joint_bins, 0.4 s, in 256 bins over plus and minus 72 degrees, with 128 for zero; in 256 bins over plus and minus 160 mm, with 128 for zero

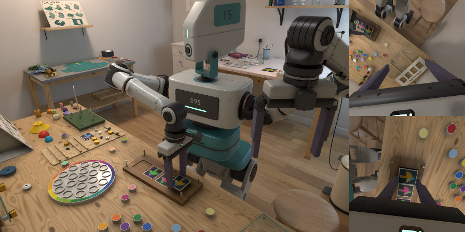R joints 115 2 -104 95 -65 76 0, 368 62 46, 0 0 -100, 100 -5 0, 63. L joints 159 54 -129 82 -56 115 -121, 383 394 298, 0 -1 -100, -59 81 -1, 128. Torso joints 196. Base. Camera 907 479 617, -71 -55 -43, -60 80 -3

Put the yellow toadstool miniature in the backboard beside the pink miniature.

126 128 126 129 126 126 129 107 128 128 128 128 128 128 128 255 128 128 128 128
